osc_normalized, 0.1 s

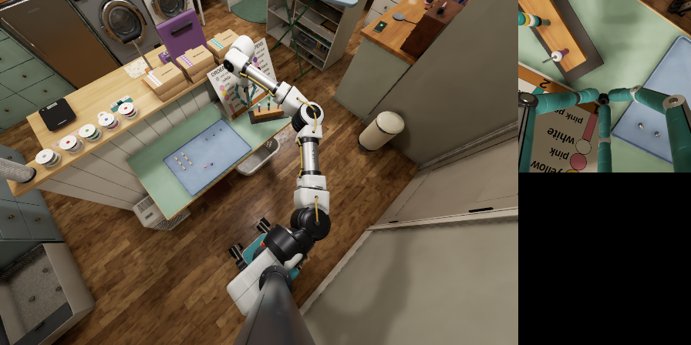R 695 -455 179, 0 1 -100, -2 100 1, 12, tips 0 -14 198, 10 6 199, -10 6 199. Base. Camera 130 -46 951, 27 -23 -93, -66 -75 0

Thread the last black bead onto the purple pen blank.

[0.004, -0.114, 0.013, 0.000, 0.000, 0.000, 1.00, 0.000, 0.000, 0.000, 0.000, 0.000, 0.000, 0.000, 0.000, 0.000, 0.000, 0.000, 0.000]
